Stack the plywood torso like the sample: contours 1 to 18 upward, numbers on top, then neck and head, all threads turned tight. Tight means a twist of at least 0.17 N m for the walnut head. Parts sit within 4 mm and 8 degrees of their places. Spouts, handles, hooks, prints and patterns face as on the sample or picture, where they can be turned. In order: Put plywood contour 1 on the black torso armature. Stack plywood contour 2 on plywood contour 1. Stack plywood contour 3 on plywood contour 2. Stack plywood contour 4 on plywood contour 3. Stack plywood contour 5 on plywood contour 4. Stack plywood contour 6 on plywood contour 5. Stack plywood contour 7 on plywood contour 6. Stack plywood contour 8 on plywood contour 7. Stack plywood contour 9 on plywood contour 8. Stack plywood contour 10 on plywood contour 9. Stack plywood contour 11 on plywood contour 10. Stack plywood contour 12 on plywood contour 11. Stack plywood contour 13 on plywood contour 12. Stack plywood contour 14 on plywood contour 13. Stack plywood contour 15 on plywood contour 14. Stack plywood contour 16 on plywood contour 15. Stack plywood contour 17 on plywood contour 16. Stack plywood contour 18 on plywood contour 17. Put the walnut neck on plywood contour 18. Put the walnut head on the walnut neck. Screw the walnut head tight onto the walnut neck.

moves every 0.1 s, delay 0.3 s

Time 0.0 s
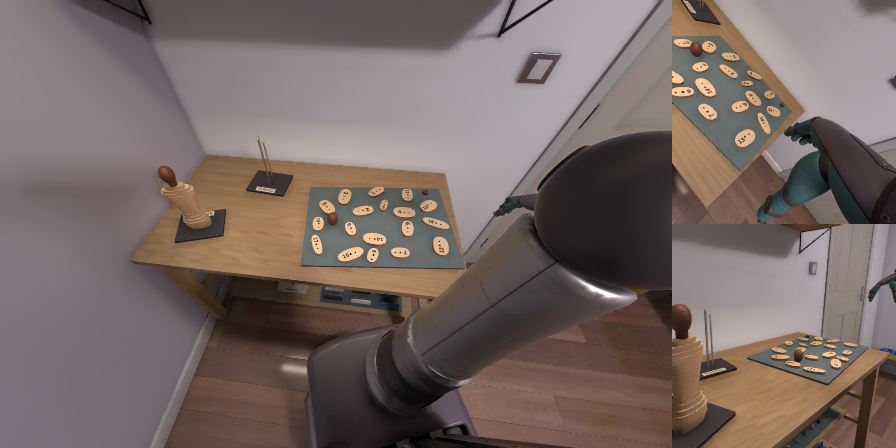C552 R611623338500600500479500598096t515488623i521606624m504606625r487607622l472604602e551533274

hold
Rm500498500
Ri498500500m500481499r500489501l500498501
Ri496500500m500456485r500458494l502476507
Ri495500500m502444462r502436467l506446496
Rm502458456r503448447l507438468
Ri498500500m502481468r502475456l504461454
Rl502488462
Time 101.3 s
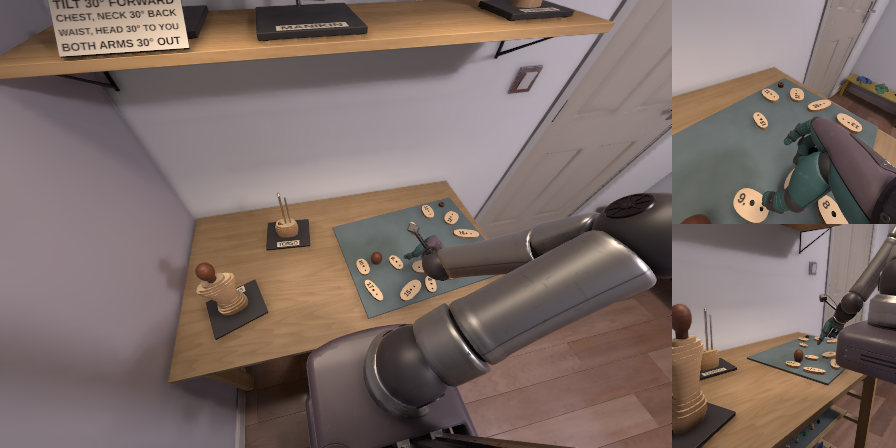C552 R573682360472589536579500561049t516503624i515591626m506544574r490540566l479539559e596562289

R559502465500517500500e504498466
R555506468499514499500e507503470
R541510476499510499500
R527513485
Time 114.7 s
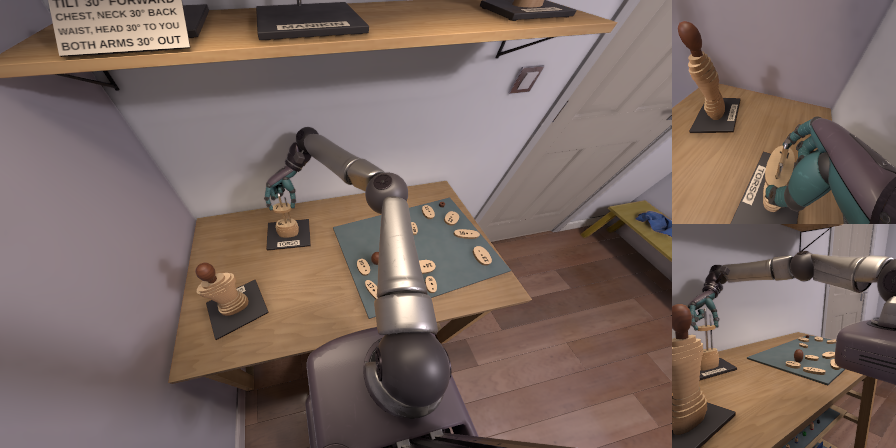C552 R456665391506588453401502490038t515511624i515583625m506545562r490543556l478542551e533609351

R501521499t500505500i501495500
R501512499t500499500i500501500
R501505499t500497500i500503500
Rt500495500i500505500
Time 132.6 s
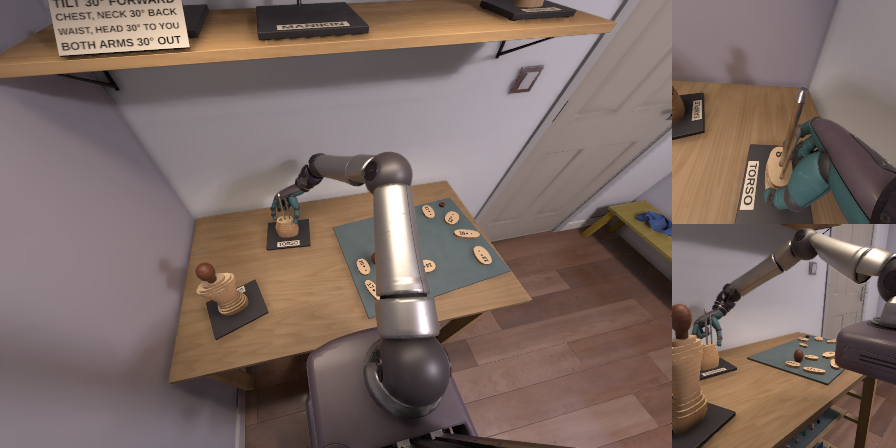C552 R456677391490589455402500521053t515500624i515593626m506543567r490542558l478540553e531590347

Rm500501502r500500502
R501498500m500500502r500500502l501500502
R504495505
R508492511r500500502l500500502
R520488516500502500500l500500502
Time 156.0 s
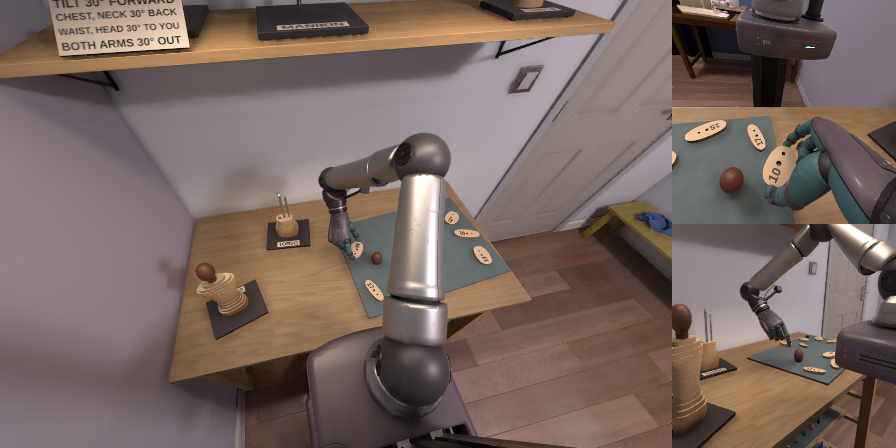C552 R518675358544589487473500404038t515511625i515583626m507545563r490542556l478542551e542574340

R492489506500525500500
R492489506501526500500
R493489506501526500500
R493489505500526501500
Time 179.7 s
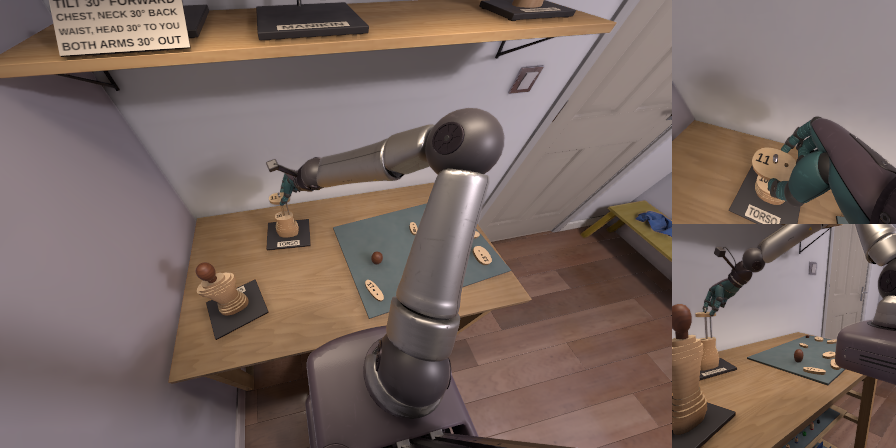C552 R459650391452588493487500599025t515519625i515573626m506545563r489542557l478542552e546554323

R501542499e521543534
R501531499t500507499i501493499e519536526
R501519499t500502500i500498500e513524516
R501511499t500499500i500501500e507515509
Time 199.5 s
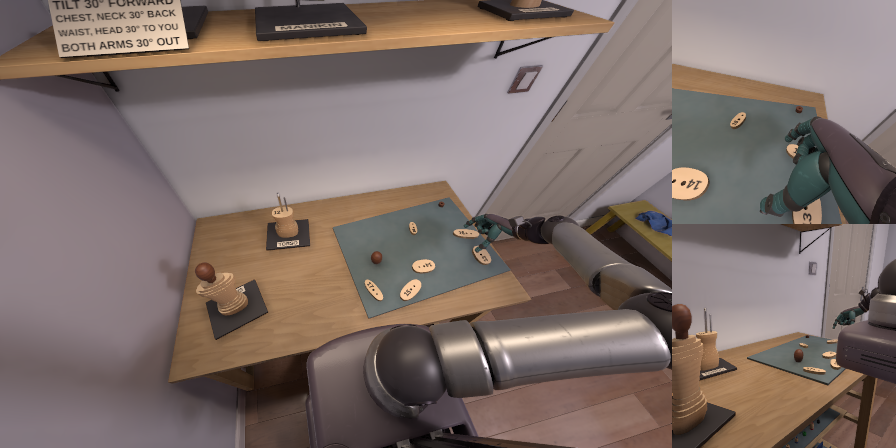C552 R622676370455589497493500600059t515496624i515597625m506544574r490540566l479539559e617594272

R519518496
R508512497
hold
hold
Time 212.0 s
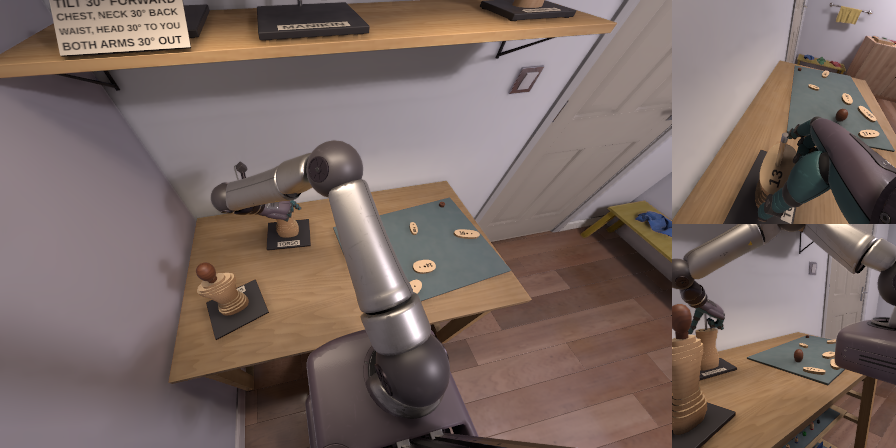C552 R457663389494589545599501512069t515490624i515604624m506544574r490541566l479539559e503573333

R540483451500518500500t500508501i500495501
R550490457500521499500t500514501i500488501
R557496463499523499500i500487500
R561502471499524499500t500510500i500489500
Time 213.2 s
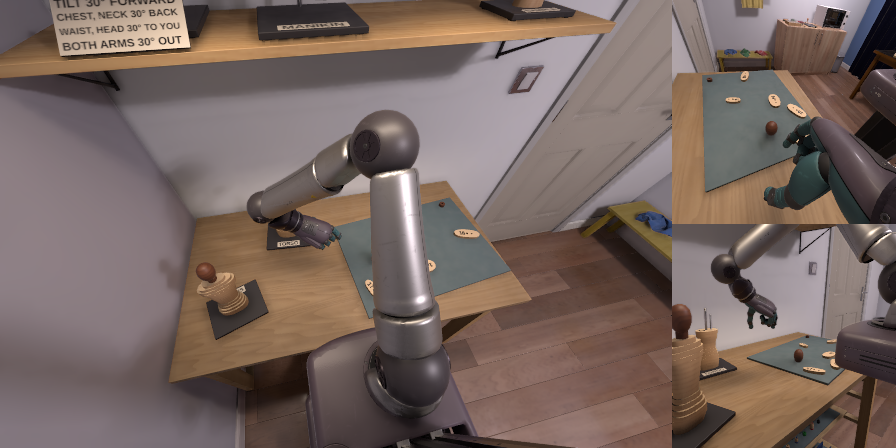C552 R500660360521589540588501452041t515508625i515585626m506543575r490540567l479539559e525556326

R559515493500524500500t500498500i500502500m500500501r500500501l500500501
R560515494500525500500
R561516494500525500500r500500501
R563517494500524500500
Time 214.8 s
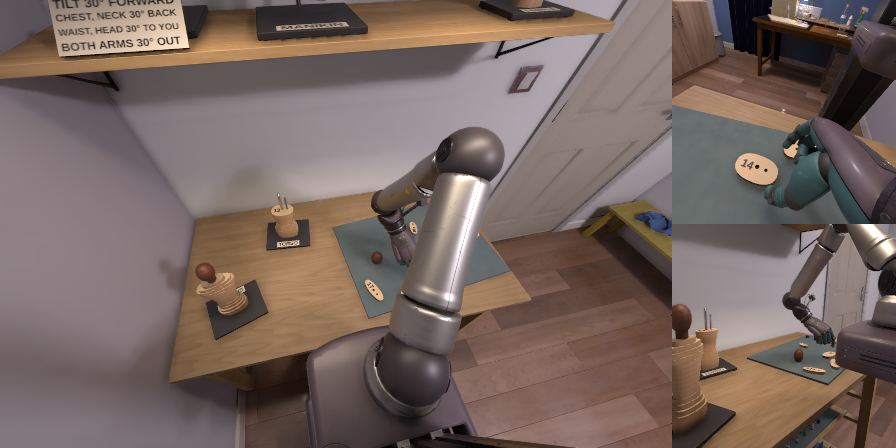C552 R572685353544589508518500402038t515510624i515583625m506544574r490540566l478539560e558568332

hold
hold
hold
hold
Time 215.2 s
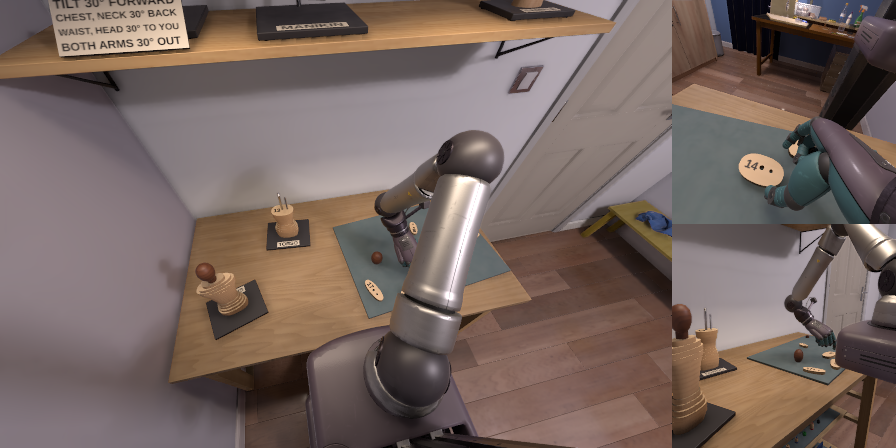C552 R573687353544589508518500402038t515510624i515583625m506544574r490540566l478539560e559568332

R499500499
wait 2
R505507500
R511515501
R515521502
R514522502
R510520501
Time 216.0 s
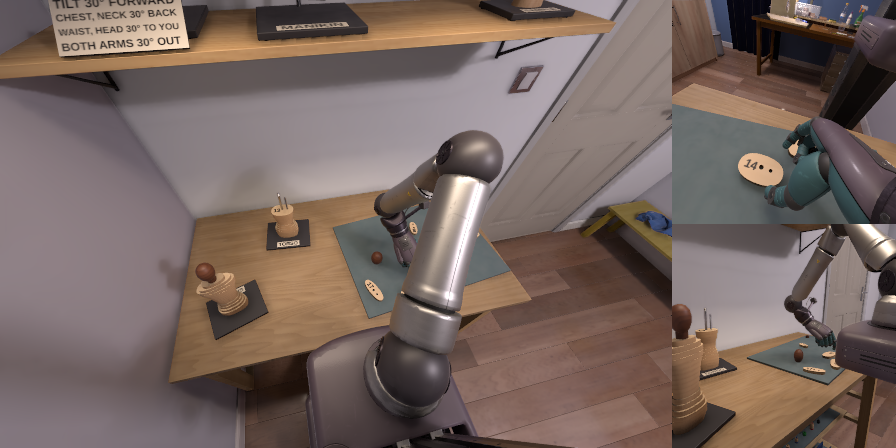C552 R573687353544589508518500402038t515510624i515583625m506544574r490540566l478539560e559569332

R507517500t500506500i500494500
R504513500t500512500i500488500
R501510499
R500506499t500504500i500496500m500500499r500500499
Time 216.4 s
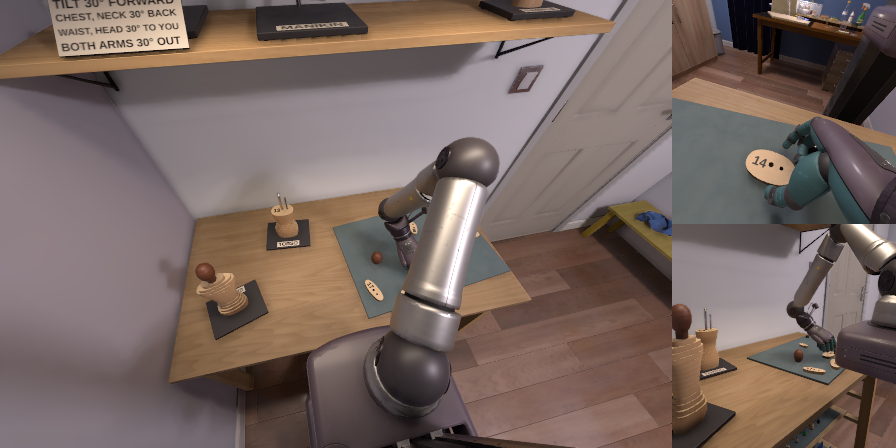C552 R577694354544589508518500402038t515510624i515583625m506544574r490540566l478539560e561574335

Rt500509498i501491498m500500497r500500497l501500498
R500502499t501515497i502485497
Rt500516497i502484497m500500497r500500497l501500497
Rt500519497i502483497m500500497r500500497
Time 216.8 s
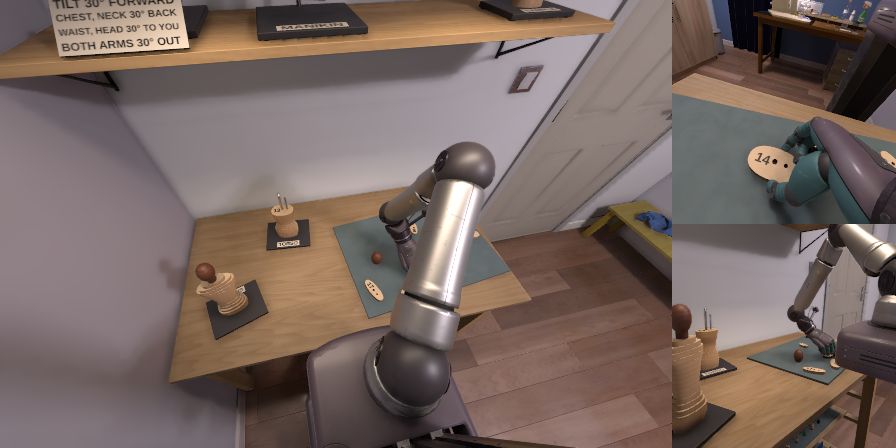C552 R578698354544589508518500402028t515517625i515576626m506543574r490540566l478539560e561577337

R500500499m500500497r500500497l501500497
R500497499m500500497r500500497
R500491499m500500497r500500497l500500498
R500482499m500500497l500500498
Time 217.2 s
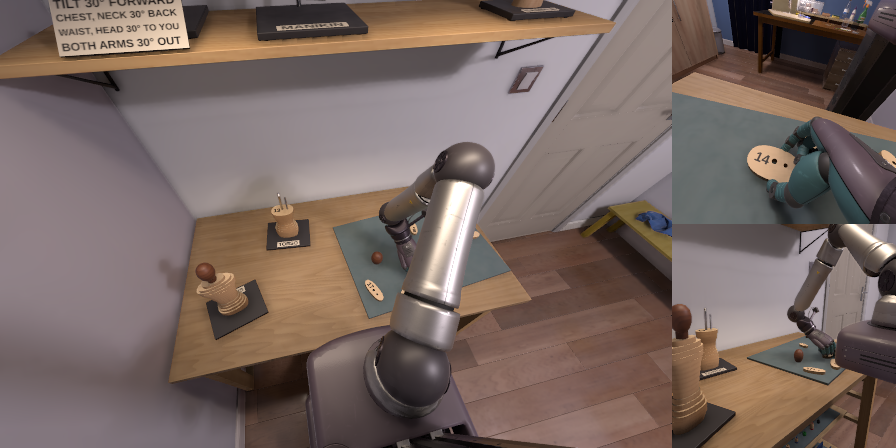C552 R578698354544589508518500402027t516517624i516574625m506544570r490540563l479539557e561577337

R500476499m500500497r500501497l500500498
R500480499
R500487499i501482496m500501498l500501498
hold
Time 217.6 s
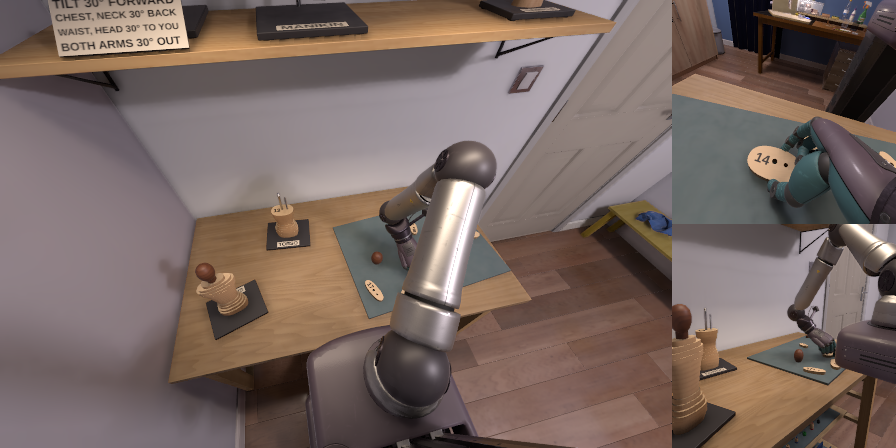C552 R578695354544589508518500402026t515518624i516575626m506544566r490540559l479540554e561574335

Rt502518496m500501498r499501499
hold
Rr499502499l500501499
R500498499
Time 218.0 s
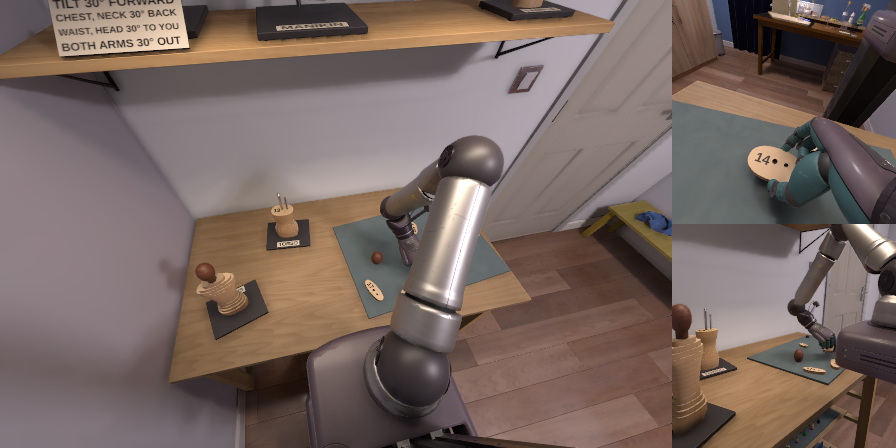C552 R578691354544589508518500402027t515518624i515575625m506544564r491541557l479540552e561572333

R497492500500499500500
R493484502500498500500
R484474506500492500500
R476468508500485499500
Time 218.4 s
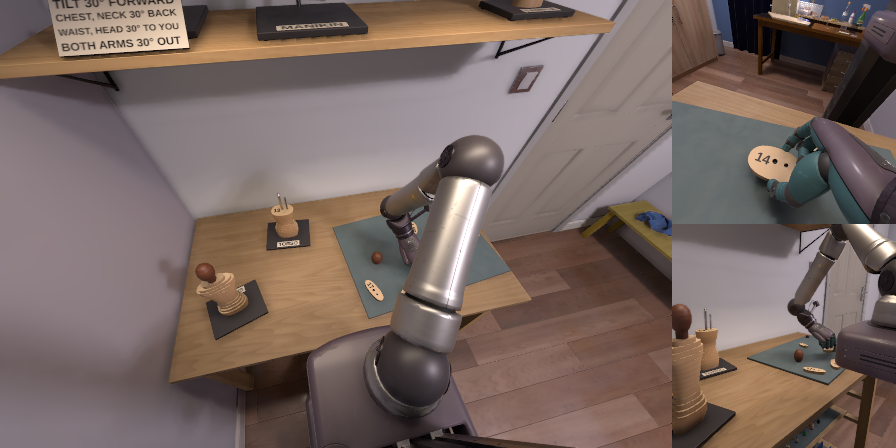C552 R578691354544589508518500402027t515518624i514575625m506545563r490542556l478541551e561571333

R470466511500480499500
R467468511500477499500
R467472511500476500500
R468475511500475500500
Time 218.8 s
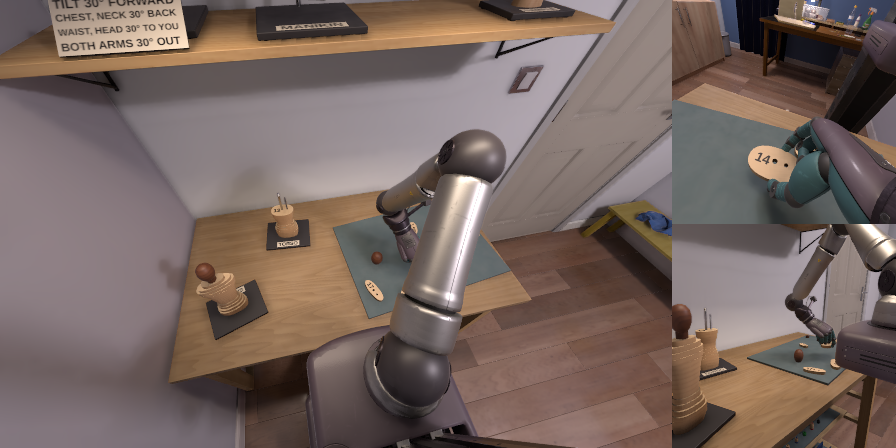C552 R574684356544589511525500403027t515518624i514575625m506545563r490543556l478541551e558567331

R469478511500475500500
R470479511500476500500
R471481511501476500500
R472482510501475500500
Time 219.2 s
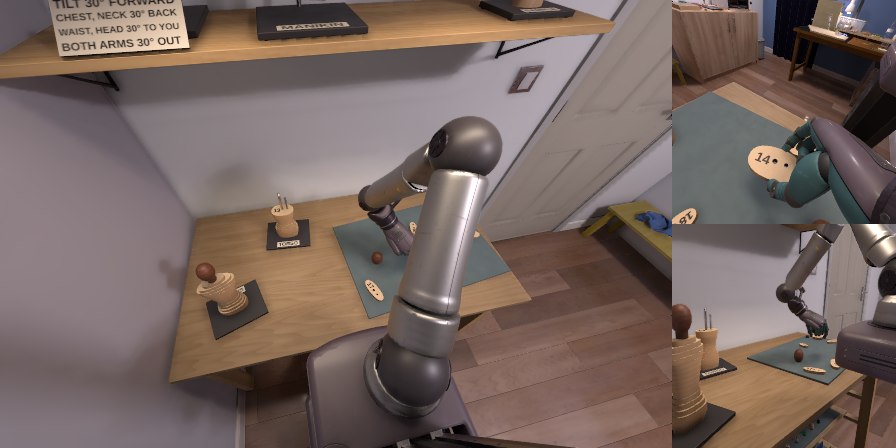C552 R562674360539589524552500415027t515518624i514575625m506545563r490543556l478541551e550558326

R473483510501475500500
R474483510500475500500t500517497
R475484510500476500500
R475485510500476500500
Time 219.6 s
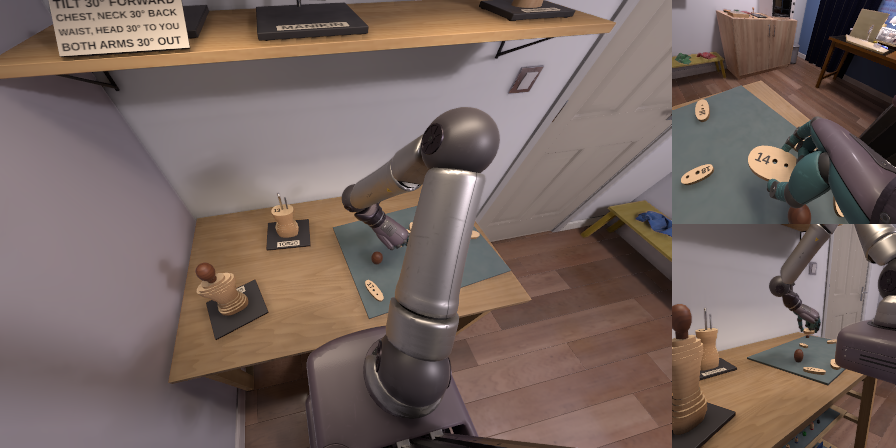C552 R553668365531589534573500432027t515518624i514575625m506545563r490543556l478541551e545553321

R475485510501475500500e496490487
R475485510501475500500
R476485510501475500500
R476485510500476500500
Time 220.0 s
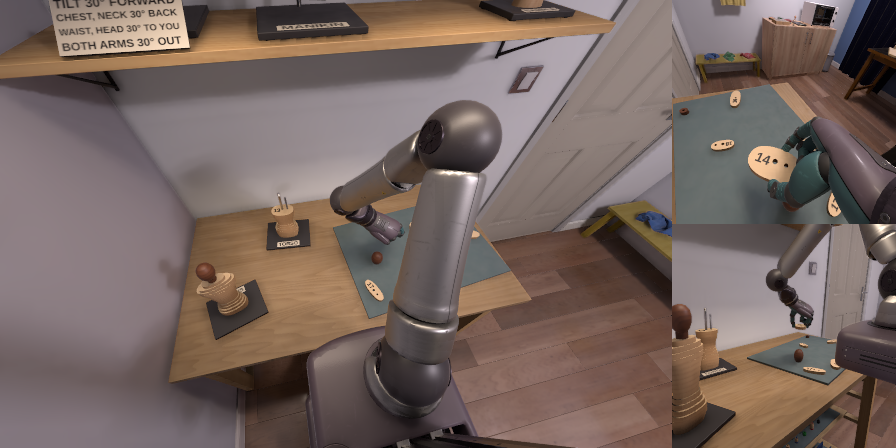C552 R544663368521589541589500454027t515518624i514575625m506545563r490543556l478541551e543549317

R476486509500476500500
R476486510501475500500
R477486510501475500500
R477486510501475500500
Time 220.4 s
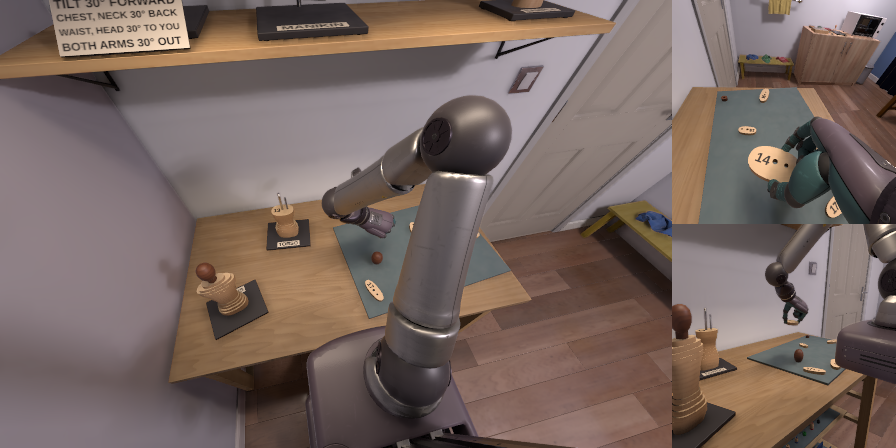C552 R537659372511589545597500476027t515518624i514575625m506545563r490543556l478541551e542546314

R477486510500476500500
R477486510500475500500
R477486510500475500500
R477486510501475500500
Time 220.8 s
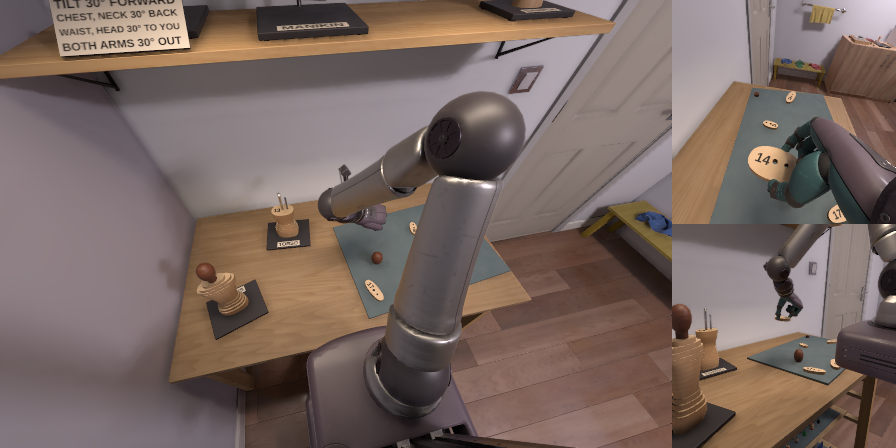C552 R529655375498588547600500503027t515518624i514575625m506545563r490543556l478541551e542543308

R477486510501476500500
R477486511501476501500
R476487511500475501500
R476486511500475501500
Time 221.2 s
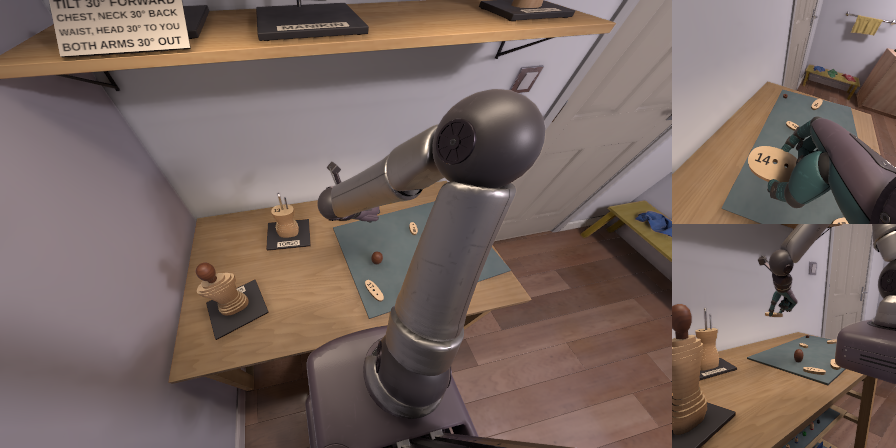C552 R521651379486588545595500530027t515518624i514575625m506545563r490543556l478541551e542540303

R475486511500475500500
R475486512501476500500
R475487512501475500500
R475487512501475501500
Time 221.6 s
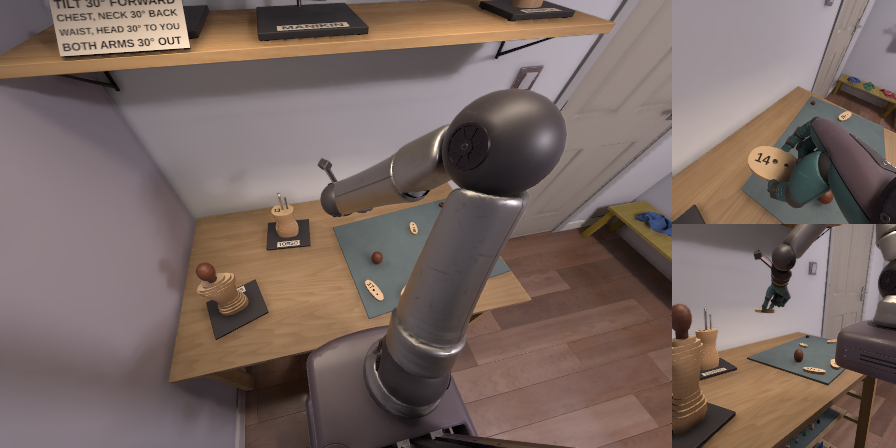C552 R511646383472588538582501558027t515518624i514575625m506545563r490543556l478541551e543538298

R474487513501475501500
R472487513500476501500e510504504
R471488513500476500500
R470488514500476500500
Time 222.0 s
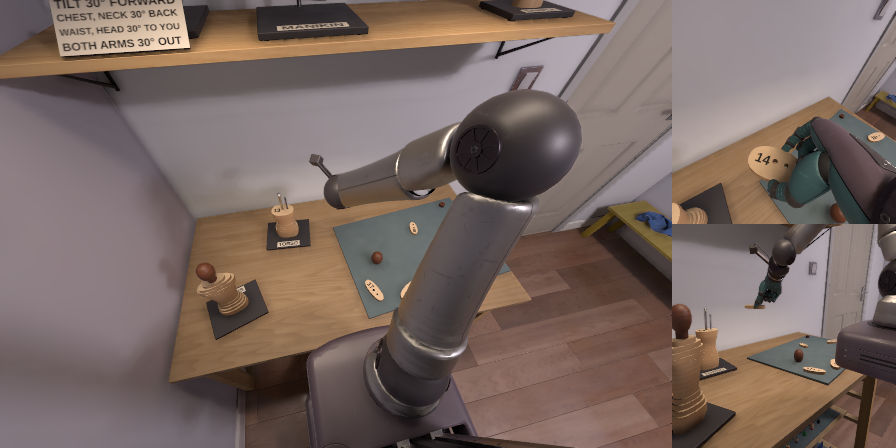C552 R504643386464588531566500575027t515518624i514575625m506545563r490543556l478541551e544537297

R469489515500475501500
R467490515501475501500
R465491516501475501500
R463493516501475501500
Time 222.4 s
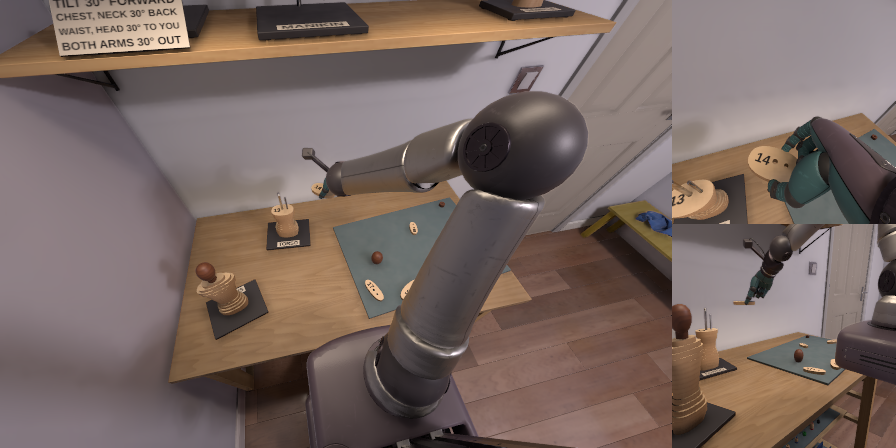C552 R493638391457588519540501591027t515518624i514575625m506545563r490543556l478541551e548539300

R461495517500475501500
R458498517500476501500
R457502513500479501500
R458505509501483500500
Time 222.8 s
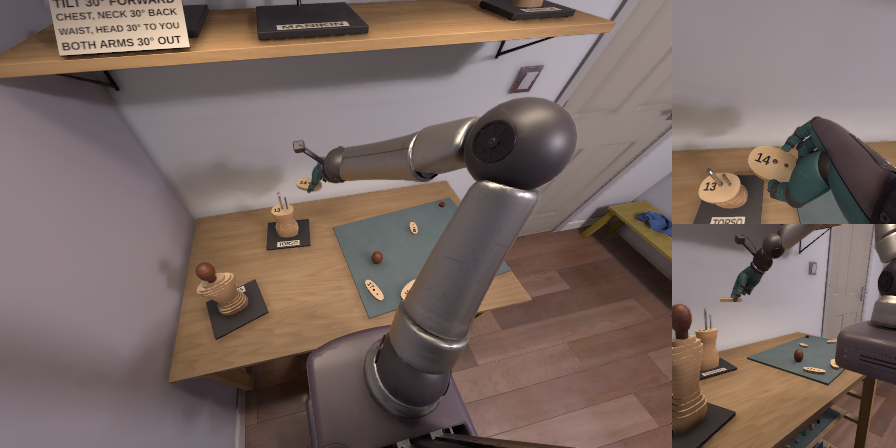C552 R483636395453588508517501598027t514518624i514575625m506545563r490543556l478541551e554544307

R466506503501489500500
R477504499
R488502498
hold
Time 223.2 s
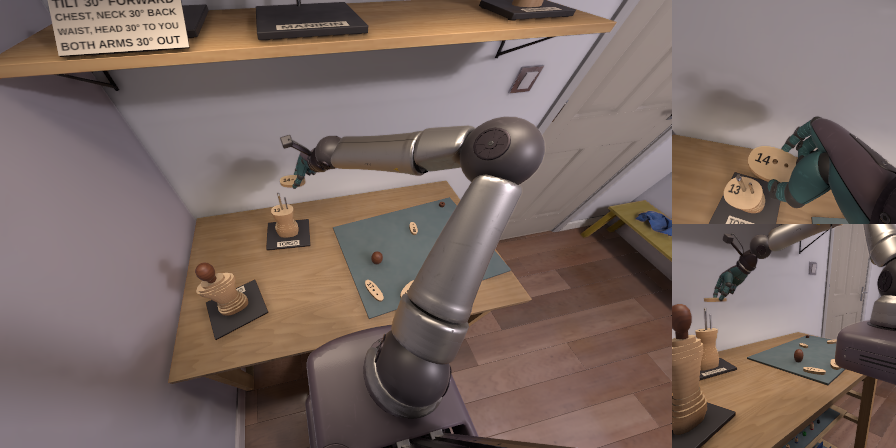C552 R469637399452588496493501600027t514518624i514575625m506545563r490543556l478541551e561558321

R499500499
hold
hold
hold
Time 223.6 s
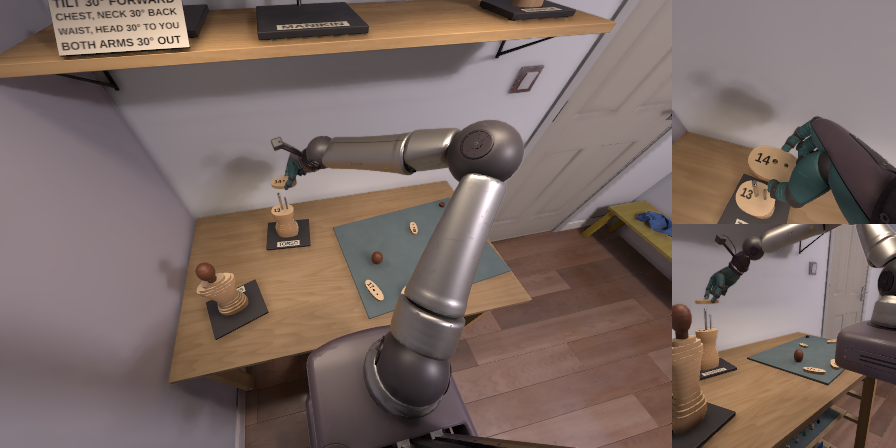C552 R463638399452588494488500599027t514518624i514575625m506545563r490543556l478541551e559560325

hold
hold
R501499499
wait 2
R499499495
R497499490
R494500485
R492502482
R492503482
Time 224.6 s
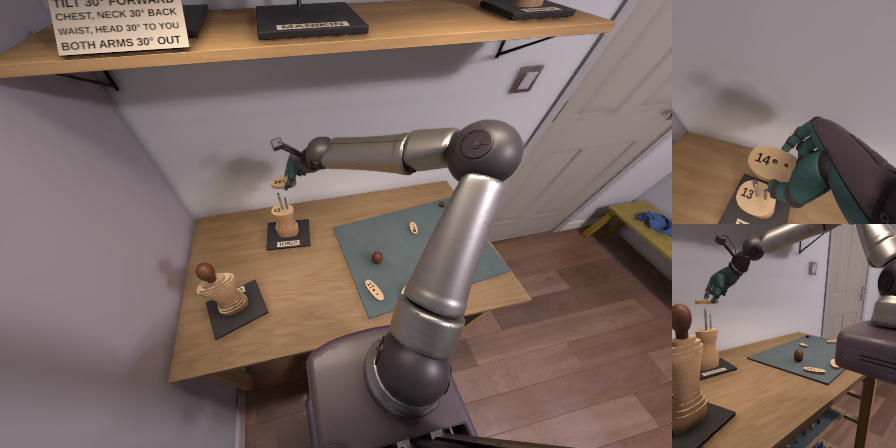C552 R463638399452588494488500599027t514518624i514575625m506545563r490543556l478541551e559560325

R493503484
R495504488e490492495
R497505492499500500500e493496499
R499506496498500500500
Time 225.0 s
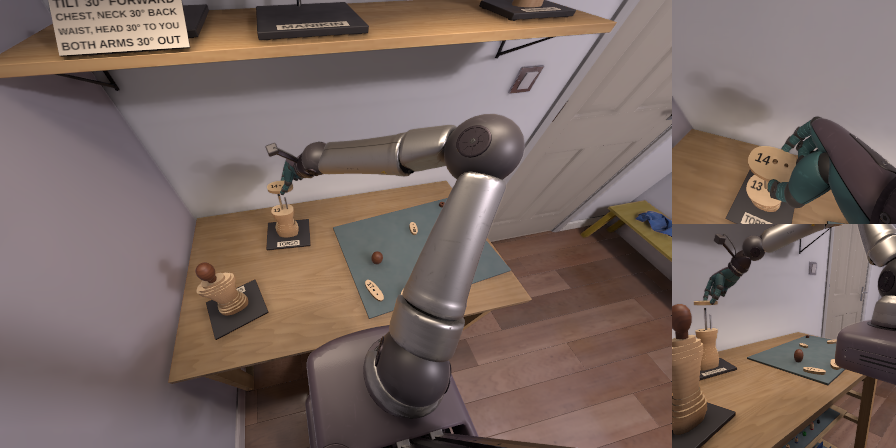C552 R460639394452588494489500599027t514518624i514575625m506545563r490543556l478541551e556557323

R500507498497500500500
R500508500496500500500
R501509501496500500500
R501509501
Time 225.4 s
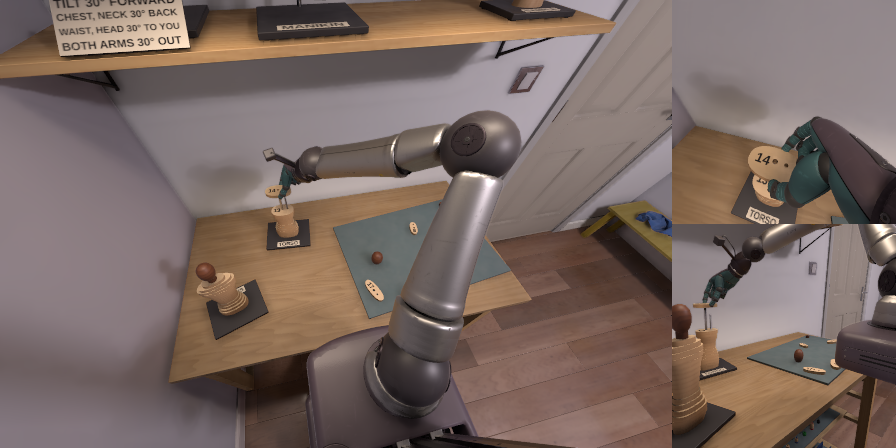C552 R459641391452587493489502599027t514518624i514575625m506545563r490543556l478541551e554556322

R501509500
R501510499502500500500
R501510498505500500500
R500511497
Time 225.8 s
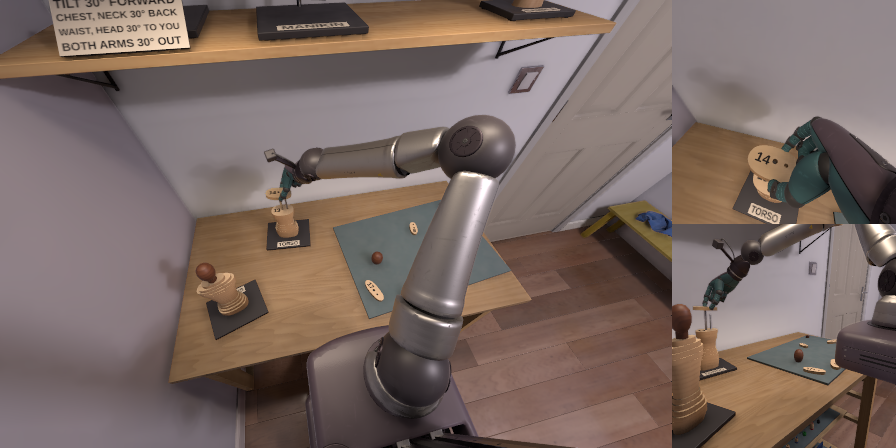C552 R459644392452587490489505599027t515518624i514575625m506545563r490543556l478541551e555558325

R500514497504500501500
R501521498
R501528498
R501531498
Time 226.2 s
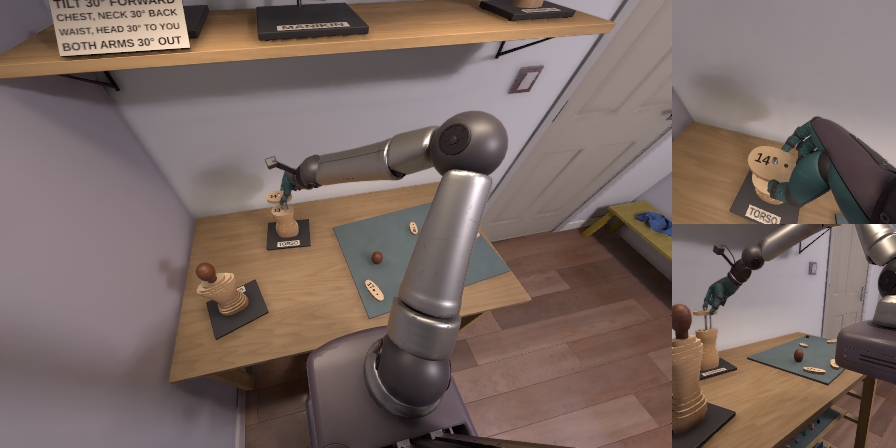C552 R459647391452588493489502599027t514518624i515574625m506545563r490543556l478541551e551556324

R501529498t501514498i502487498
R501521499t501505500i501496500
R501512499t500499500i500501500
R500505499t500497500i500503500
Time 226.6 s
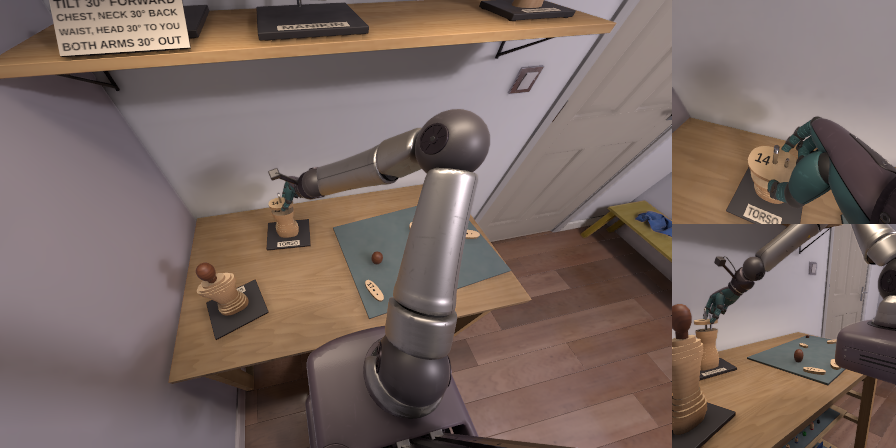C552 R459656391452587494488500599027t514518624i514575625m506545563r490543556l478541551e545556325

Rt500495500i500505500
Rt500485499i500515499m500499505r500500503l500499504
Rt500488500i500513500m500499506r500499504l500499503
Ri500508500m500500506r500498507l501498506
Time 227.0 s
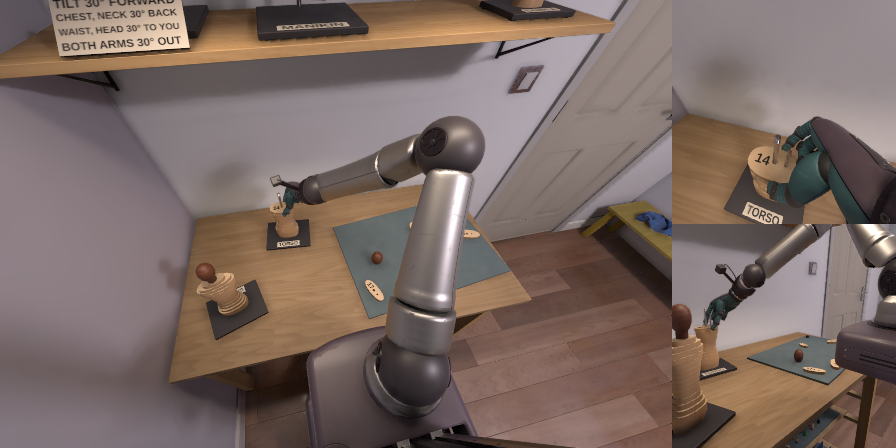C552 R459661391451587494488500599032t515515625i515578626m506545563r490543556l478541551e547561330

Rm500500506r500499504l500500503
Rm500500505r500501504l500500503
Rt500501500m500499504r500500502l500500502
R502498499t500499500i500501500r500500502
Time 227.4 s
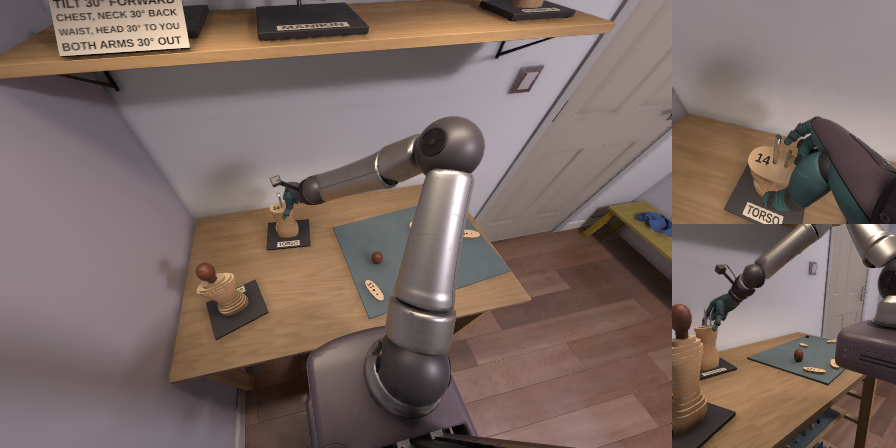C552 R459661391451587494489500599049t514503624i515591625m506544569r490541561l478540556e547561330

R508493501m500500501
R514487503500499499500r500499501l501500501
R518485504500498499500r500499501e478473476
R519487506501498500500e462469473
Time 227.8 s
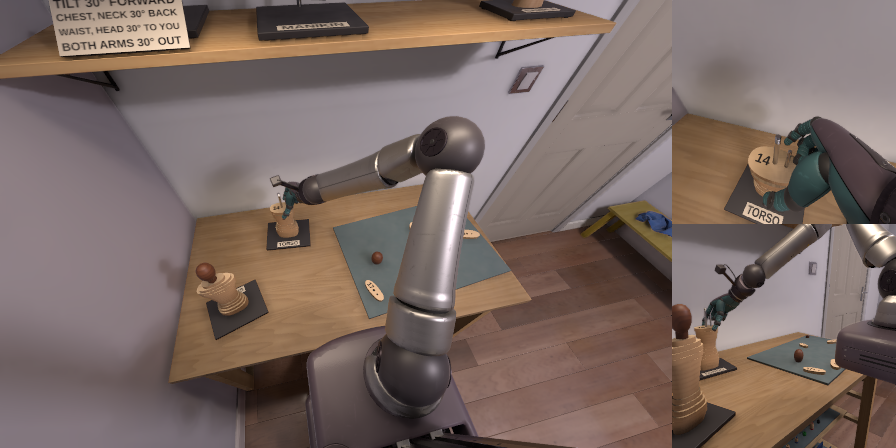C552 R459660391451587494488500599050t514502624i515591626m506543574r490541564l478540558e547561329

R519487506501498501500r500500501l500499501e452471470
R519486507501498501500e457477474
R520486505500497500500
R526491500500496499500
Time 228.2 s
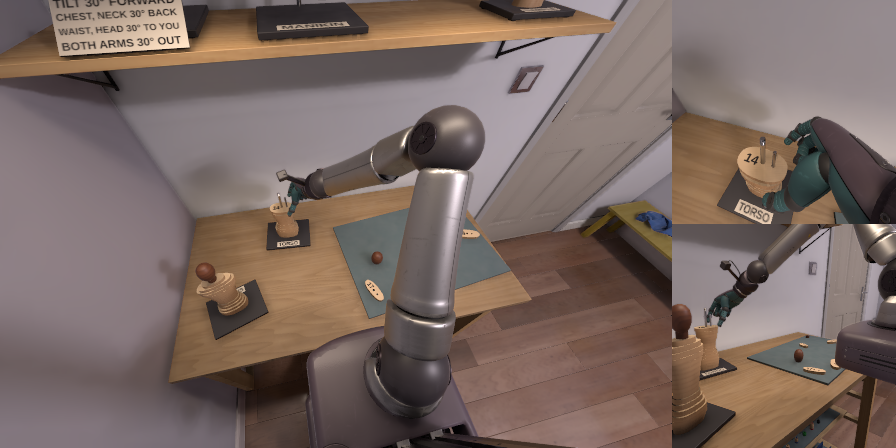C552 R464657393452588493487501599050t514502624i515591626m506544574r490540565l479540559e542554323

R537498492500494499500
R548506481500492499500t500510500i500490500
R554512470500489500500t501503500i501497500
R556518462500487500500i500498500
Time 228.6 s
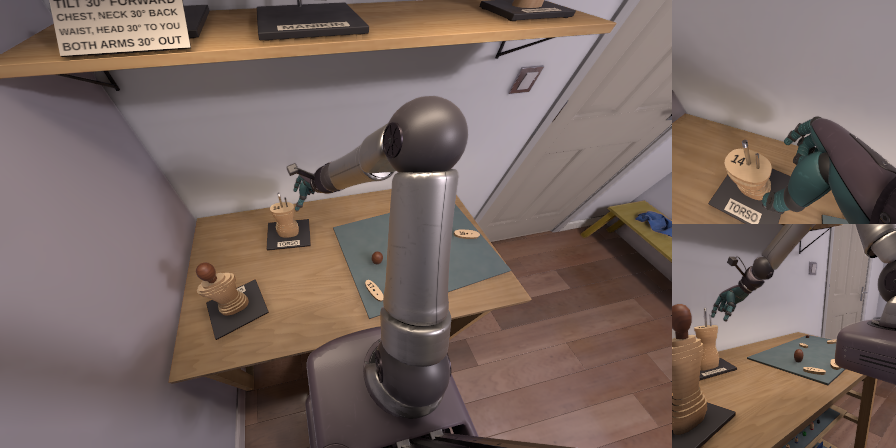C552 R473654394453588491482500598050t515502624i515591626m506544574r490540566l478539560e533547316

R556520458500486500500t500503500i500496500
R556521457500485499500i500496500
R557520458500485499500i500496500
R558520458500484499500t500503500i500498500
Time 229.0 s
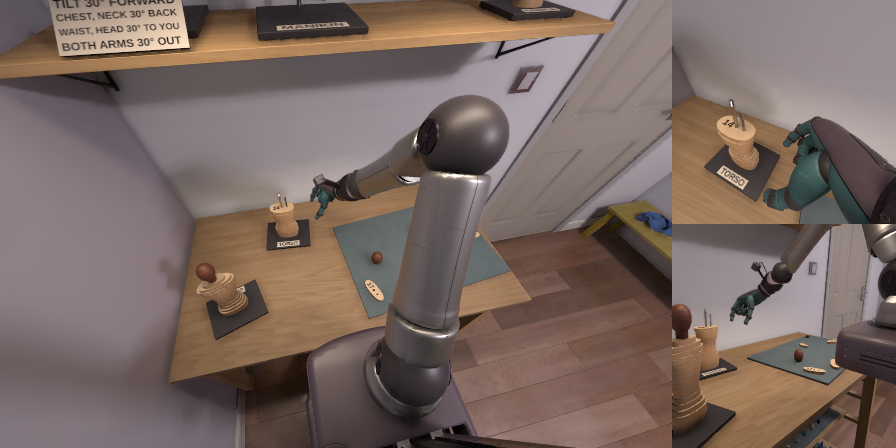C552 R490658383455588486470500595044t515506625i515586626m506544574r490540566l478539560e544546313

R560519460500484500500t500503500i500498500
R562518461500485500500i500497500e523505498
R563516463500485500500t501509499i501490499m500500498r500500498l501501498
R564515464500486499500t500501500i500497500m500500501r500499500l501500500
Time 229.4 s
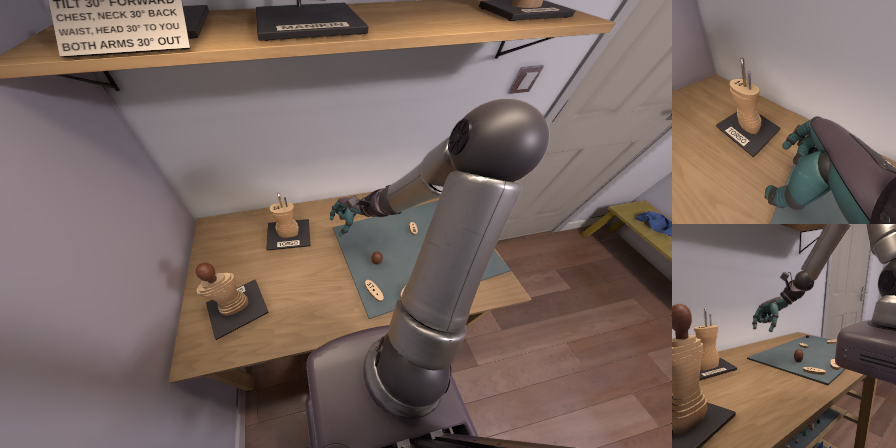C552 R508665370459589479454500589036t515511625i515581626m506544574r490540566l478539560e553547311

R564514466500487499500i500502500m500500501r500500501
R565514467500489499500r500500501l500500501
R565514468500490500500
R566515468500493500500
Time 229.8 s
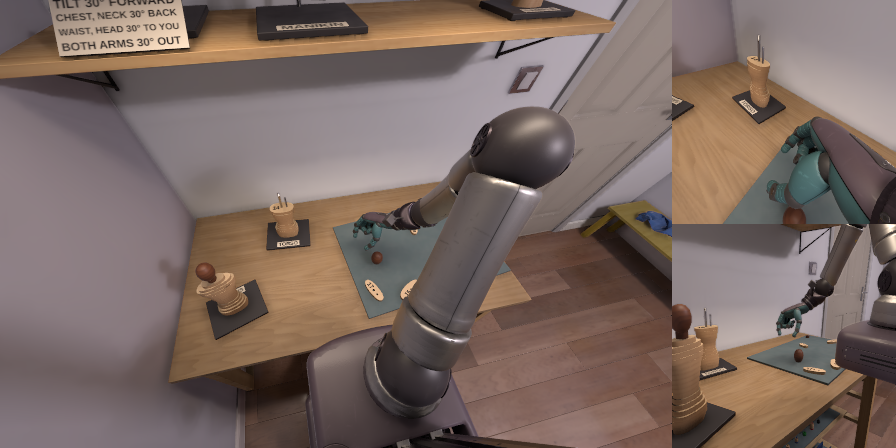C552 R526669360462589474442499582029t515516624i515576625m506543574r490540565l479539559e559548311

R566516468i500501500
R566518468
R564522469
R556524471
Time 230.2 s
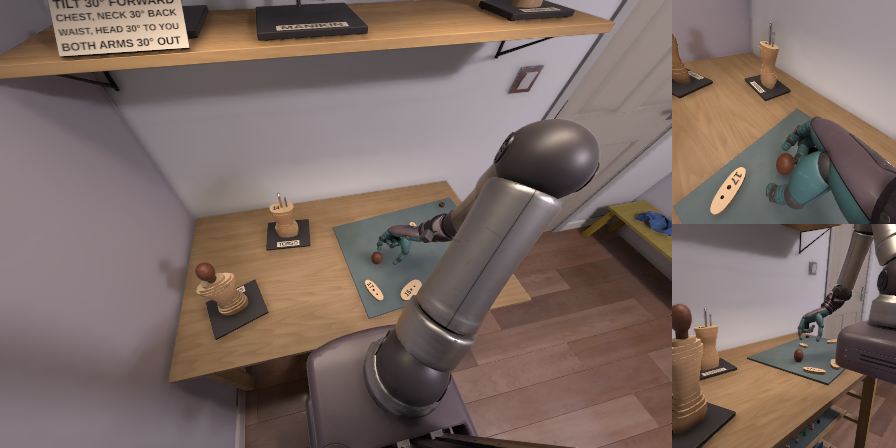C552 R547674350465589471435499576034t515513625i515580625m506544574r490540566l479539560e568552310

R542525476
R527522482500499499500
R514517489
R505510494
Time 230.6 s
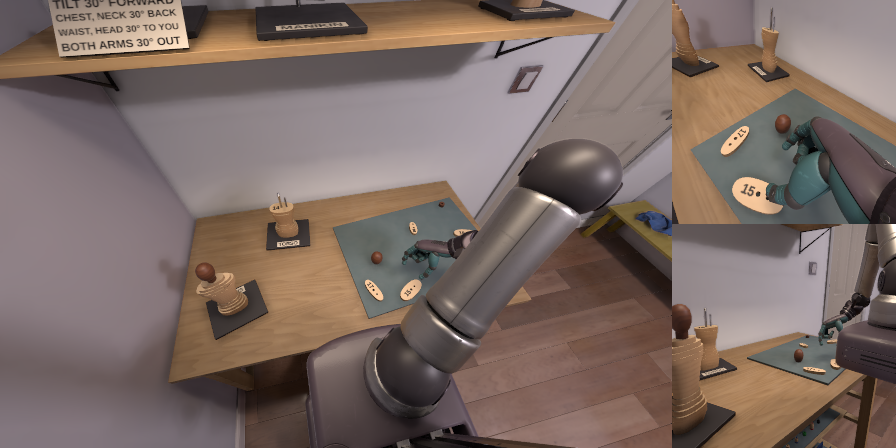C552 R568682340465589470434499575034t515513625i515580625m506544574r490540566l479539560e581559309

R501505497
hold
hold
hold
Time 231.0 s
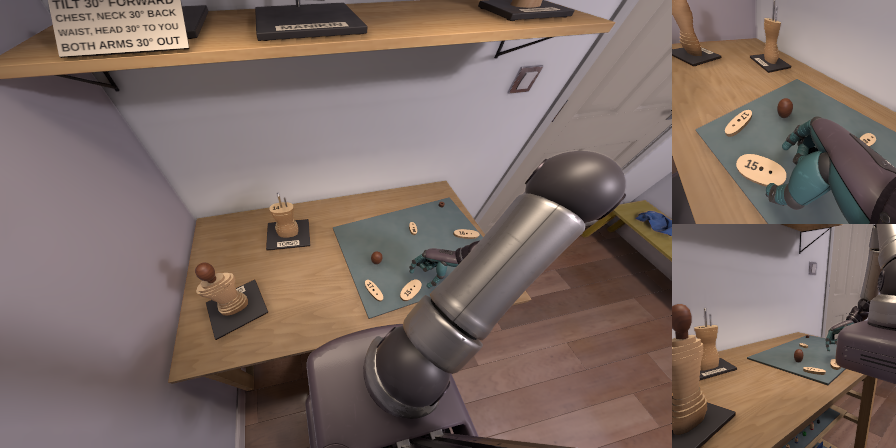C552 R571687338466589470433500575034t515513625i515580625m506544574r490540566l479539560e584562310

hold
hold
R499499500
R498499500
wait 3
R495507495
